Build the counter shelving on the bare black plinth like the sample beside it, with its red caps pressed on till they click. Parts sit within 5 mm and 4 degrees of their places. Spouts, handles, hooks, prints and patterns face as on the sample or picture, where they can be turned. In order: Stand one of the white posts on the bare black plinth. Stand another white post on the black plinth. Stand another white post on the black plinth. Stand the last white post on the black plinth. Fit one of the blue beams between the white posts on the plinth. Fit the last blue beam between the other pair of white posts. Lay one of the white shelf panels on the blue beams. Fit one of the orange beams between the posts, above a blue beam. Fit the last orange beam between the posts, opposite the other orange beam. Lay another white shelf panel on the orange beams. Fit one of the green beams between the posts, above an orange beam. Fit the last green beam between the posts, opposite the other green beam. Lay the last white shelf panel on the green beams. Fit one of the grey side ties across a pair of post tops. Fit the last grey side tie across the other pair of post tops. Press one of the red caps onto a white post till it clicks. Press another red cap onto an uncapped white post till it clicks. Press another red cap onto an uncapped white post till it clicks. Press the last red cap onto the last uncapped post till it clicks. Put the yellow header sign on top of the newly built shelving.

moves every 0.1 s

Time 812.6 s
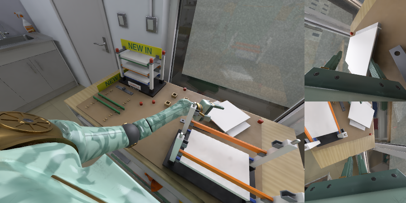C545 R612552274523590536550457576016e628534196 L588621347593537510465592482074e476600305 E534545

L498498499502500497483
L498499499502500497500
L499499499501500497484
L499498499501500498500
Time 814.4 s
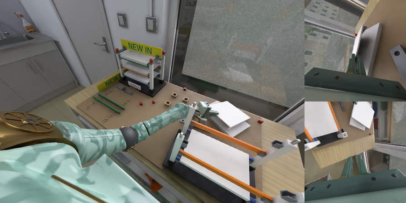C545 R612552274523590536550457576016e628534196 L587620346596526512476596488003e473603303 E534545

L497494499501500498500
L495487498502500495500
L493481497504500493500
L492479496504500492500
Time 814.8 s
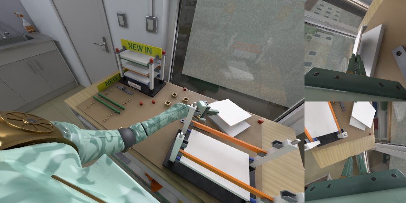C545 R612552274523590536550457576016e628534196 L585616346597520512481598491003e470604302 E534545

L493474497503501493500
L493470498502503495500e494500503
L492466498501506497500
L490464498501510498500
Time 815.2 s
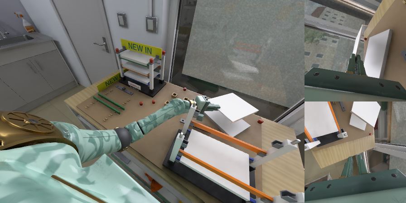C545 R612552274523590536550457576016e628534196 L582604345599514508487599494003e467604304 E534545

L487464499501511498500
L485464499501511497500
L483464499501511497500
L483465499500511498500
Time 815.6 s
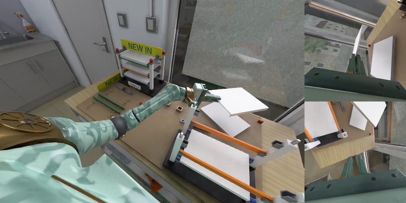C545 R612552274523590536550457576016e628534196 L576588345599511491488599497003e462598313 E534545

L482465499500511498500
L481465499500511497500
L481466498500511497500
L480466497500512497500
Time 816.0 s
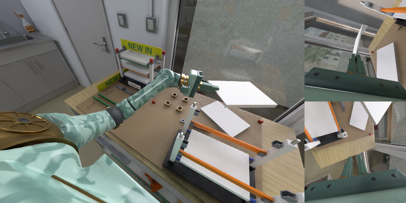C545 R612552274523590536550457576016e628534196 L568574344596509474490600499003e459591321 E534545

L478468495500511498500
L476470493500511498500
L474473489500511498500
L472478485499511497500
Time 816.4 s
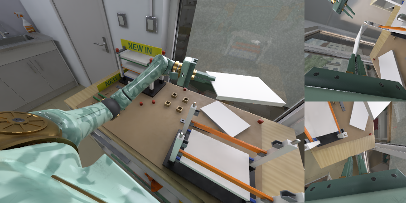C545 R612552274523590536550457576016e628534196 L560562342591508459492600500003e454585327 E534545

L471486478499511497500
L471493473499512498500
L475497469499512498500
L480498466499512498500
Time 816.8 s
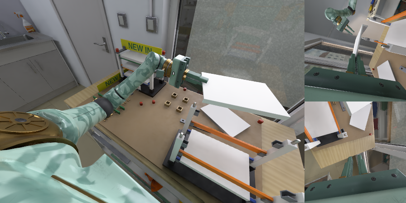C545 R612552274523590536550457576016e628534196 L547557330582505442495600501003e447586326 E534545

L486498463499511498500
L490500461499511498500
L493502460498512498500
L496506462498512498500e503508493
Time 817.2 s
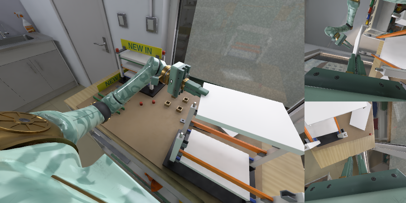C545 R612552274523590536550457576016e628534196 L542557315572503431496600501003e446589324 E534545

L498510472499507498500
L498513481499503499500
L499513491
L499512496
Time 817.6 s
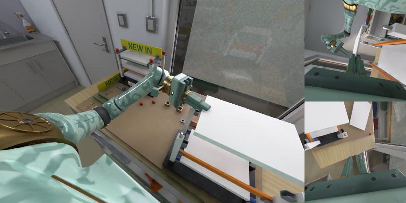C545 R612552274523590536549457576016e628534196 L541563304565501424498600500003e446593321 E534545

L500510498
L500507499
hold
hold
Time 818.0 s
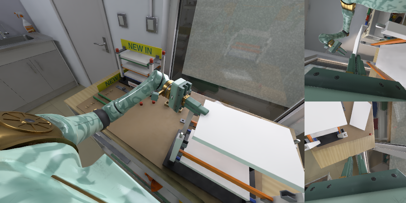C545 R612552274523590536550457576016e628534196 L541566304565501424497600500003e445594319 E534545

hold
hold
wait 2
L500506499499501498500
L500513499499501497500
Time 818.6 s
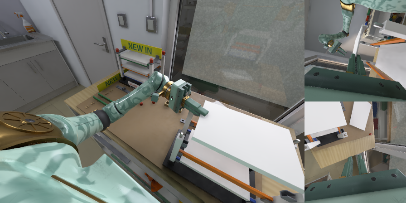C545 R612552274523590536550457576016e628534196 L541568304565500424499600499003e445595319 E534545

L500517499499500497500
L500518499
L499520499
L499521499
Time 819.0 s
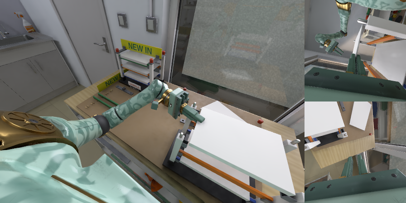C545 R612552274523590536550457576016e628534196 L541577303565499424500600499003e444598314 E534545

L500519499
L500514500
L500510500
L500507499
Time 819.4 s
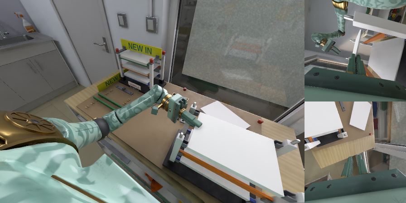C545 R612552274523590536550457576016e628534196 L541583303565499424500600499003e444600312 E534545

hold
L499500500
hold
hold
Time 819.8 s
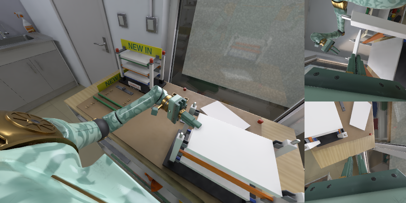C545 R612552274523590536550457576016e628534196 L541584303565499424500600499003e444601311 E534545

L500507499
L500515499
L500518499
L500516500
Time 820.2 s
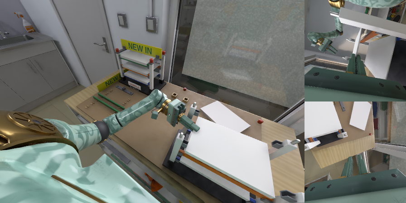C545 R612552274523590536550457576016e628534196 L541591303565499424500600499003e444602310 E534545

L500512500
L499508499
L499506499
L500505500
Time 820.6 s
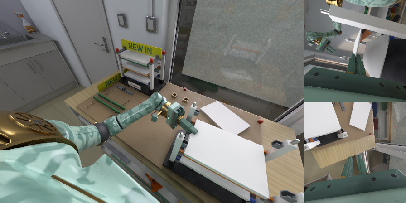C545 R612552274523590536550457576016e628534196 L541595303565499424500600499003e444603308 E534545

hold
hold
L499499499
hold
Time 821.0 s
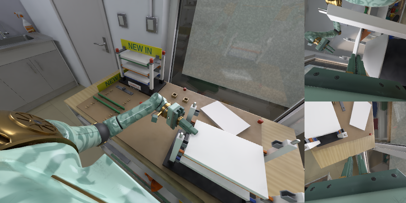C545 R612552274523590536550457576016e628534196 L541595303565500424500600499003e444603308 E534545

hold
L500500500
L500502500
L500502500
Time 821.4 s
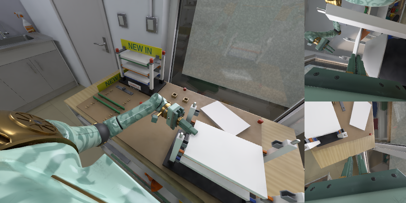C545 R612552274523590536550457576016e628534196 L541596303565499424500600499003e444603308 E534545

L500502499
hold
hold
hold
L499500500500500500513
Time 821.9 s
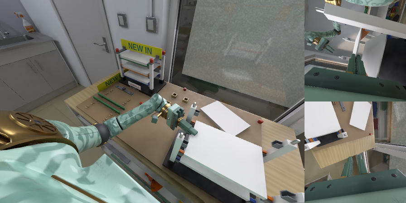C545 R612552274523590536550457576016e628534196 L541597303565499424500600499003e445603307 E534545

hold
hold
hold
L497499503
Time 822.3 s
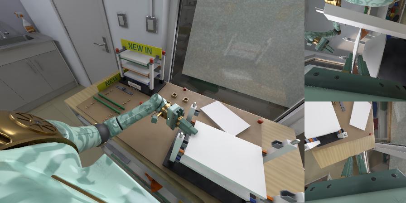C545 R612552274523590536550457576016e628534196 L541597303565499424500600499016e444603307 E534545

L492499510
L486500517
L481500521e488491512
L478501523500500503500
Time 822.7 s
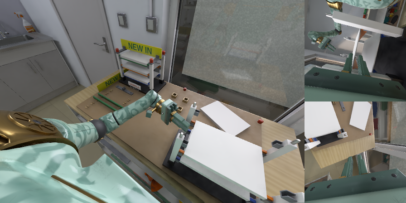C545 R612552274523590536550457576016e628534196 L534597311565500424499600499016e441601311 E534545

L476502524499500509500
L471504526498499516500
L464507528498497523500
L460509530498495527514
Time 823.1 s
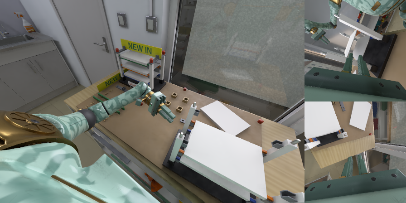C545 R612552274523590536550457576016e628534196 L520599323565516426472596496017e430592317 E534545

L456510531498494529500
L454511531497492529500
L454510531497490529500
L454511531498489528500
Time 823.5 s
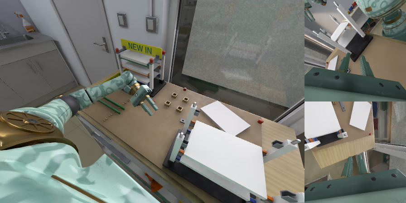C545 R612552274523590536549457576016e628534196 L500603337562541434435575485030e416578322 E534545

L454510531499488527500
L454510531499487526500e480469503
L454510531499485526500
L454510531500484525500
